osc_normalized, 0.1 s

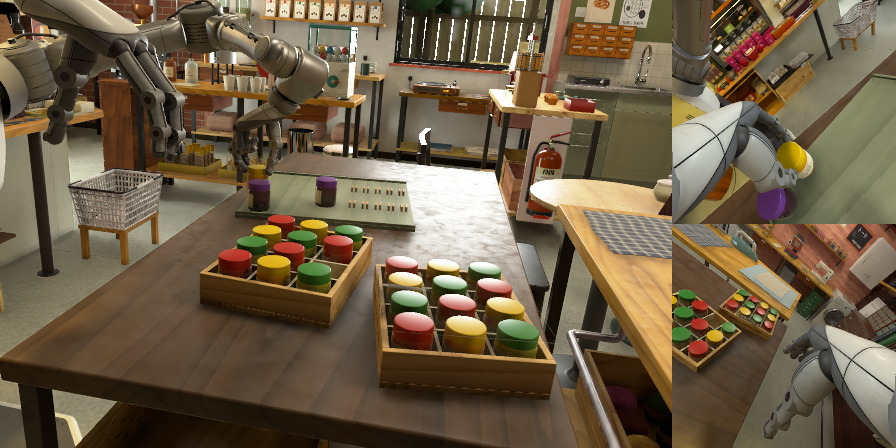R 617 -292 253, 0 0 -100, 100 0 0, 104, tips 9 -10 133, 25 112 135, 6 113 135, -11 113 131. L 547 342 82, 0 0 -100, 99 -15 0, 37, tips 14 -22 134, 26 -76 136, 7 -74 135, -11 -44 66. Base. Camera 938 -800 365, -17 93 -32, 98 20 6

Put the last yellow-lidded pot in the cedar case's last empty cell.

[0.000, 0.000, 0.000, 0.000, 0.000, 0.000, -1.00, 0.000, 0.000, 0.000, 0.000, 0.000, 0.000, 0.000, 0.000, 0.000, 0.000, 0.000, 0.000, 0.012, -0.021, 0.096, -0.001, 0.001, 0.077, 0.57, 0.000, -0.008, -0.006, -0.001, 0.006, -0.004, 0.005, 0.007, -0.002, 0.000, -0.008, -0.012, 0.000, 0.000, 0.000]
